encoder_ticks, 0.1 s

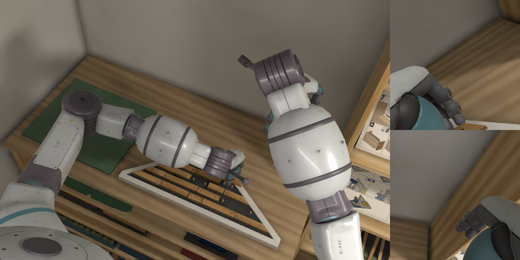R joints 109 16 -60 88 60 -108 60, 716 60 568, 0 0 -100, 100 0 0, 119, tips 21 -14 152, 30 130 154, 6 130 155. L joints 86 47 -91 105 40 -80 91, 724 217 79, 0 0 -100, -90 -43 0, 18, tips 22 -37 154, 34 -76 155, 9 -76 155. Torso joints 554. Base. Camera 54 -342 1391, 41 48 -78, 78 -62 3
3283,2230,1365,3048,2733,823,2729,119,21,-14,152,30,130,154,6,130,155,3025,2587,1008,3243,2502,1143,3079,18,22,-37,154,34,-76,155,9,-76,155,554,0,0,2048

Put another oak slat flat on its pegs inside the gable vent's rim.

3283,2231,1365,3048,2733,824,2729,119,21,-14,152,30,130,154,6,130,155,3025,2584,1010,3234,2517,1142,3072,3,23,-42,152,33,-72,154,9,-74,154,554,0,0,2048
